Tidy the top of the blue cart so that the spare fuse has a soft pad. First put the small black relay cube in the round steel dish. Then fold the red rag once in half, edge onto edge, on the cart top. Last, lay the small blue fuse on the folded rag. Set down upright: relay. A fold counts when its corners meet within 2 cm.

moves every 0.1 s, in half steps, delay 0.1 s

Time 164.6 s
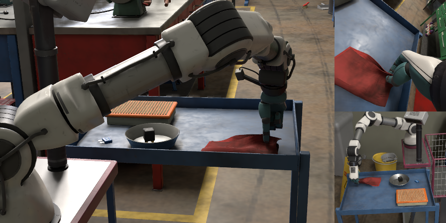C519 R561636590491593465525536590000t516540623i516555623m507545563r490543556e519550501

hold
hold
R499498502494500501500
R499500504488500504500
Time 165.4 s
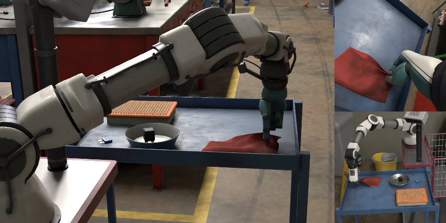C519 R561637591486585449522553582000t516540623i516555623m507545563r490543556e517558517

R500502510474500506500
R498500506482500505500
R497496501t500505499i501495499m500500502r500499502
R497494498496500499500t500498501i500501501m500500504r500498506
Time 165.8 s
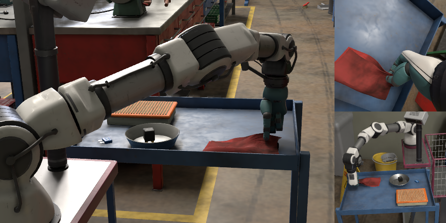C519 R561638593482575436519566572000t516540623i516555623m507545563r490543556e513567528

R497492493t499494502i499505502m500498508r500498508
R495492494t499493501i499506501m500499509r500498507
R492494494r500500504
R486496500t500498500r500500502
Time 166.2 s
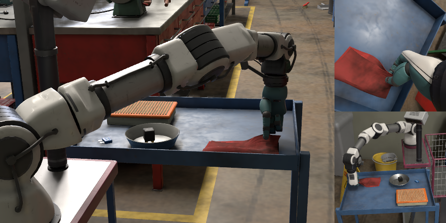C519 R561637592482574435520567571003t515534624i516560625m507543572r490540565e513565528

R483496503
R483496503
R487496501
hold
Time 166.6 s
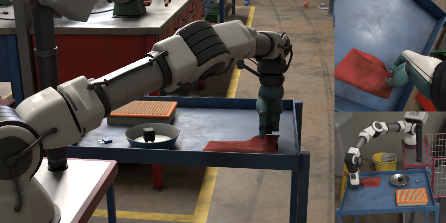C519 R558637592482574435520567571005t515533624i516561625m507544574r490540566e513563527

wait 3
R497498501
R498496506503500499500
R500492514
R503488524508498498500
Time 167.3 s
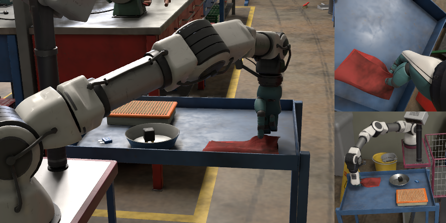C519 R558637593482575436520566572005t515533624i516561625m507544574r490540566e512563528

R504484529515498496500
R504482522522500493500e513482467
R501484513530500492500
R499486504533500491500
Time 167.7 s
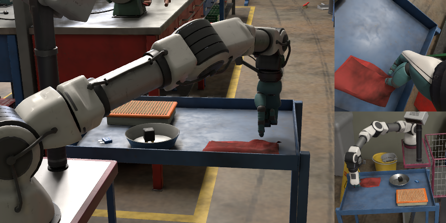C519 R559634599485582445521557580005t515533624i516561625m507544574r490540566e514560522

R498484503536500491500
R497484505535502492500
R498484503535502492500
R496486502533500491500
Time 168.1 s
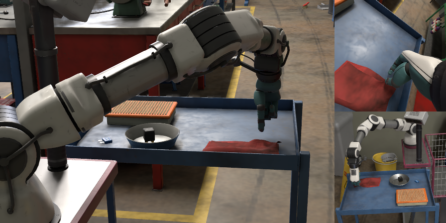C519 R559632601491594468525534591005t515533624i516561625m507544574r490540566e518551508

R496488502527500492500
R496488502521500495500
R497492501514500497500
hold
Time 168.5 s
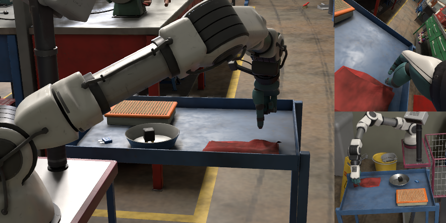C519 R559631603496599485526516595005t515533624i516561625m507544574r490540566e519548499

R497498501503500499500
hold
hold
R497498493503496499500t500493500i499506500
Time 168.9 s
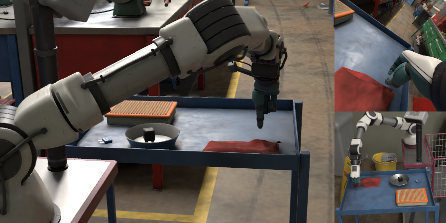C519 R559631603496599487526513596005t515533624i516561625m507544574r490540566e519548499

R493500485504492498500t500492500i499507500
R487504474508488498500t500494500
R482508466511482498500
R484512460514480497500
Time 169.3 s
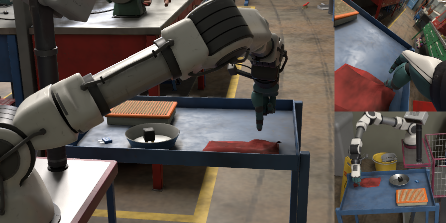C519 R557632599498600491519509598015t515525624i515568625m507544574r490540566e521549490

R482514463514480497500
R485522475508488498500e516530455
R491530484503494499500e512528479
R496526495
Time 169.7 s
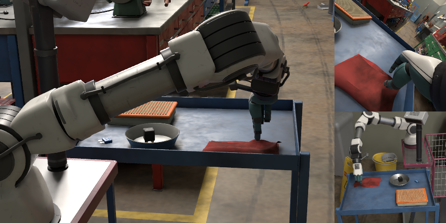C519 R554636593500600499508501600016t515525624i515568625m507544574r490540566e524553481

R499518497
R498508499
hold
hold
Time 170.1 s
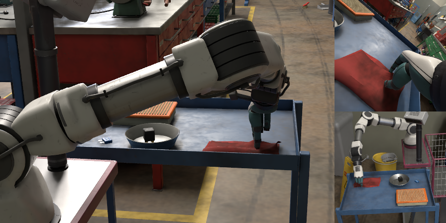C519 R554640592500600499507501600016t515525624i515568625m507544574r490540566e525555481

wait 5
R499498502
R499502502
R497504501
R497502501
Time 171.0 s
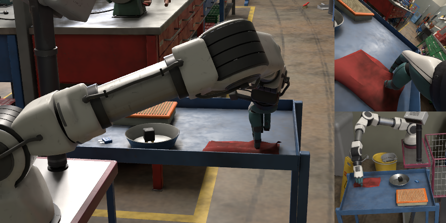C519 R554640592500600499507501600016t515525624i515568625m507544574r490540566e525555481

R497504501
hold
hold
R498502499t501500500
hold
hold
R497502501
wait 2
R497502501497500501500
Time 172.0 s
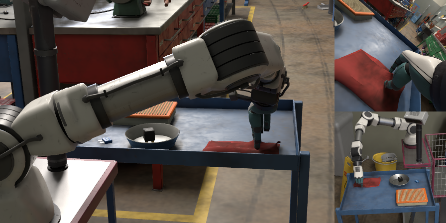C519 R554640592500600498507502600016t515525624i515568625m507544574r490540566e525555482

R497504501493500500500
R497504501493500500500
R497504501
hold
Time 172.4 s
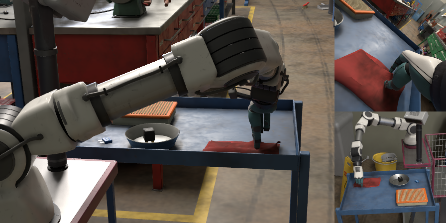C519 R554640593500600495508505600016t515525624i515568625m507544574r490540566e524554484

hold
hold
Ri500502501
Ri501502501
R498506499
hold
R497506498
R497506498500500500500i500503501
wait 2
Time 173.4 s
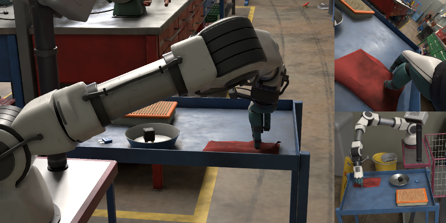C519 R554640593500600496508504600016t515525624i515568625m507544574r490540566e524554483

R496506499499500502500
Ri500503501
Rt499500500
hold
Ri500504500
Rt500503500i500497500
Rt501509498i501490498m500500498r500500498
Rt501515496i502484496m500500497r500500497
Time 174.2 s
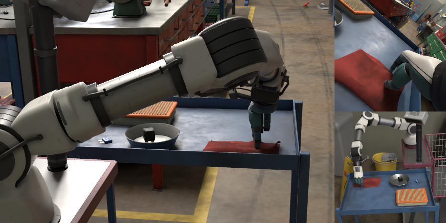C519 R554640593500600496508504600014t515526624i515567625m507544574r490540566e524554483

Rt501516496i502483495m500500497r500500497
Rm500500497r500500497
Rt501506499i501494498m500500497r500500497
Rt500503500i500497500m500500497r500500497
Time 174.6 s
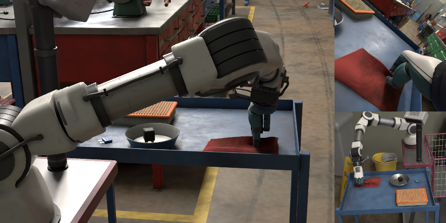C519 R554641593500600496508504600000t516538622i517554622m507544570r490540562e524554483

Rt500500501i500499500m500500497r500501497
Rt500499501i500500501m500500497r500501497
R498502499t500498501i500501501m500501498
Rt500497501i500501501m499500500r500501500
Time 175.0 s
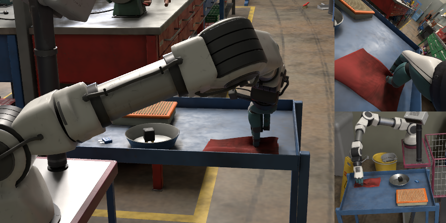C519 R554641593500600496508504600000t516538622i517555624m507544566r490541558e524554483

Rm499500502r500500502
Ri499502501m500499503r500500503
R497496501t500499501i499500500m500500503r500499503
R499494502t500503500i501496499m500500501r500500501
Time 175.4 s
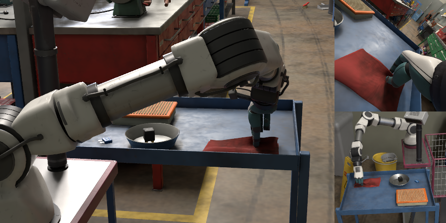C519 R554641593500600496508504600000t516537623i516555624m506544568r490541561e524554483

R498492503496500499500t500507498i501492497m500501498r500501498
R497492505483500500500t500507498m500500497
R497494508472500502500t500507498m500500497r500501497
R497496508466500503500m500500497
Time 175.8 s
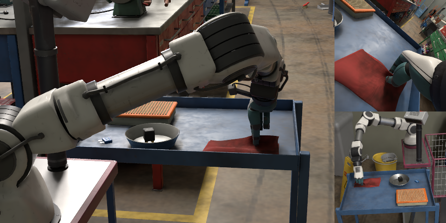C519 R554640593499599485507515599000t516538623i517554624m506544566r490542558e523552490

R497494508464500502500i501493498r500501498
R497494508464500502500t500507498m500501498
R497496508464500502500i501492497
R497498508464500502500t500509497r500500499
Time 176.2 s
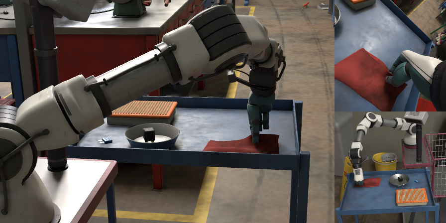C519 R554639594496592460507540591000t516538623i517553624m506545563r490543556e519553506

R497496508467500502500
R498498506473500501500
R498498503481498499500t500508497
R496496499490498500500t500504499i501496499m500500502r500499503
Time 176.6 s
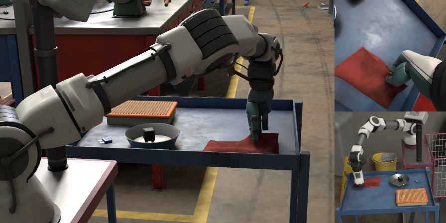C519 R554639594496582443506557582000t516538623i517553624m506545563r490543556e515557519

R498494496496500499500t500498500i500503500m500499507r500497506
R499492494t499495501i499507501m500498509r500499507
R498492496t499494501i498508501m500499504r500499506
R499492504i499505501m500500502r500500505
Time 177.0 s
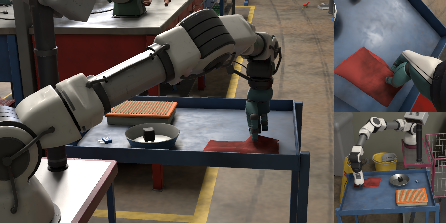C519 R553638594496581441506559581002t515534624i516559625m506544571r490541563e515557519

R499492516503500499500t500498500m500500502r500499503
R498486528507500500500
R497482532513500499500m500500502
R497478525524500497500e511492471
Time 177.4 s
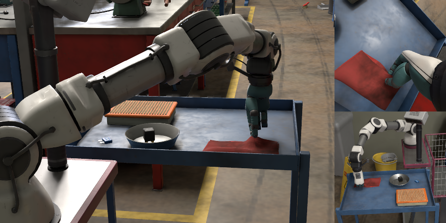C519 R554636599496584445506555583005t515532624i516561625m507543573r490540566e514557521

R496476517534500497500
R497476508538500497500
R493476510538500497500
R494478508536500498500
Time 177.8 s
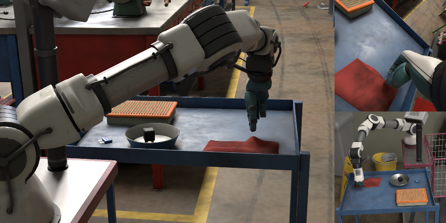C519 R553633603498595468507532594005t515532624i516561625m507544574r490540566e518552508

R494478508533500498500
R495484504523500499500
R496488502514500500500
R497494501507500500500
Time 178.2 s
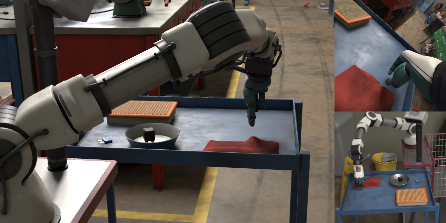C519 R552630605499599485507515599005t515532624i516561625m507544574r490540566e520550500

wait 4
R498498499
hold
hold
hold
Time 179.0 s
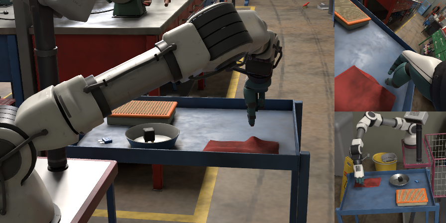C519 R553630605499599486507514599005t515532624i516561626m507544574r490540566e520550499

Rt500498501i500503501m500500502
Rt500488503i500515503m499499512r500499506
Rt500473502i500527502m498513534r499503528
Rt500464499i502532499m497543546r498531551
Rt500469496i502528496m498554534r498559546
Ri505517496m500543514r499556523
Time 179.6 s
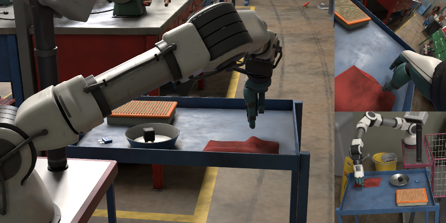C519 R553630605499599486507514599067t515500626i517594627m504570620r488556612e520550499

Rm501524502r500535502
Rt500497499m500511500r500515498
hold
hold
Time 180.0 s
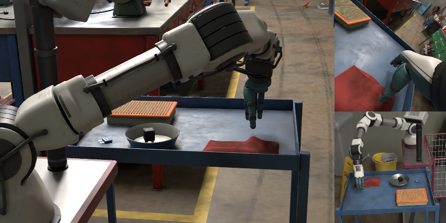C519 R553630605499599486507514599096t515488623i521603625m504605626r488605622e520550499

hold
Rm500501500
hold
Rt500504501i500499500m500498499r500498500
R491496499t500517502i500489501m500488500r500489500
R481496499500498500500i500490500m500488500r500489500
R463492501503494499500t500513500i500492499m500488500r500489500
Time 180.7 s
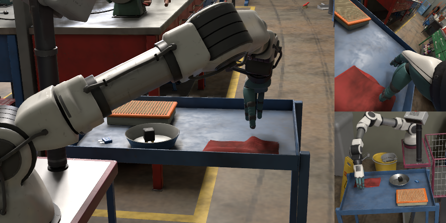C519 R552630605499599486507514599083t515498625i521595627m504598625r488599622e520550498

R442490503503490499500t500510500i500493499m500488500r500489500
R418488502503488499500t500511500i500490500m500488500r500489500e493476485
R401488502504486501500t500505500i501489500m500489500r500489500
R390484501506484502500t500503500i501496500m500495500r500495500
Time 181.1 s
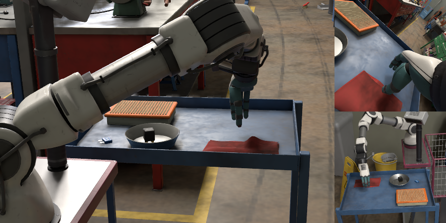C519 R538628606500599488500512599056t515513625i521583626m504583625r488585622e518544496

R387484502503482502500t500502500i500496500m500496500r500495500
R386484503503482502500
R390486504504482501500i500497500
R388486503506482502500i500499500e483476503
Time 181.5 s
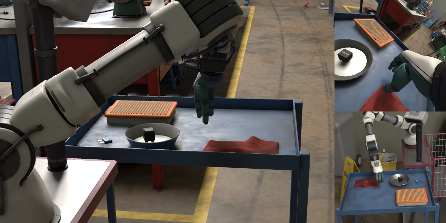C519 R514625607501600492487508599048t515515625i521578626m504578625r488578622e513536496

R387484505505484503500t500501500e484478506
R387484505503484502500e480476511
R386484503504482501500
R388486503506482502500
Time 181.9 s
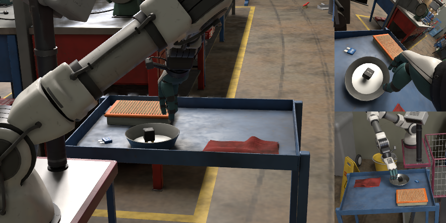C519 R491623608501600495475505597047t515515625i521577626m504578625r488578622e509530498

R386486503506482502500
R390492504504482501500
R393500504504482501500
R408516502503488502500
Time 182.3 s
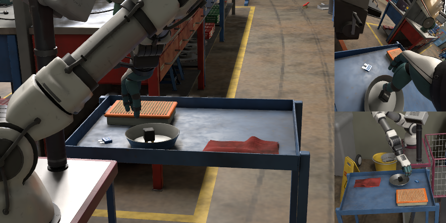C519 R467621609501600499462501592047t515516625i521577626m504578625r488578622e501523505

R428530501
R451530500
R471522499
R488512499
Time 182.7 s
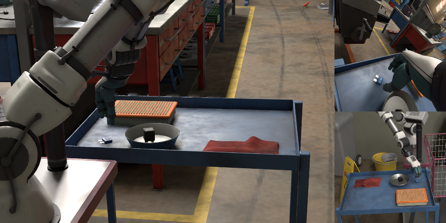C519 R454627609500600500458500591047t515516625i521577626m504578625r488578622e493519513

hold
hold
R499504502
R497512501
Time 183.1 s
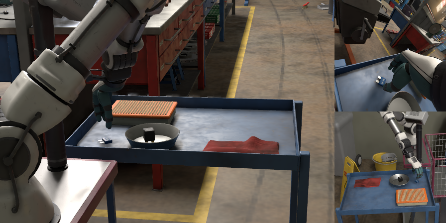C519 R453628609500600501458499591047t515516625i521577626m504578625r488578622e493519514

R498524499500498500500
R498534499
R498542499
R498538499500498500500
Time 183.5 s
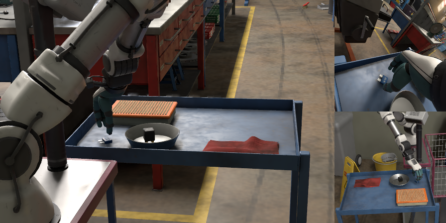C519 R453634609500600500458499591047t515516625i521577626m504578625r488578622e491520518

R498530499
R498518499
hold
hold
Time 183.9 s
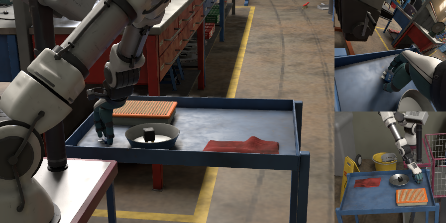C519 R453640609499600500457499590047t515516625i521577626m504578625r488578622e491522522

hold
Rt500506500i500493500m500494500r500494500
Rt500512500i500487500m500488500r500488500
Rt500512500i500488500m500488500r500487500
Rt500505500m500495500r500494499
